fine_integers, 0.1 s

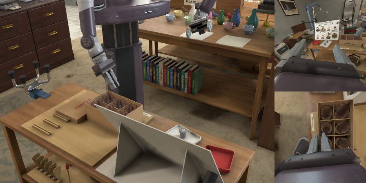R 420 -208 151, 39 32 -86, 60 -80 -2, 13. L 348 251 304, 83 -56 -7, -54 -76 -37, 94. Base. Camera 1605 -495 796, -83 27 -49, 34 94 -5
41995,-20836,15085,-27196,-9024,-7226,1289,34802,25135,30375,19439,-10284,20389,9400,0,0,0

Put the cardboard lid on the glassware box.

42033,-20785,15078,-27203,-9024,-7212,1289,34858,25193,30341,19438,-10284,20388,9400,373,450,-710
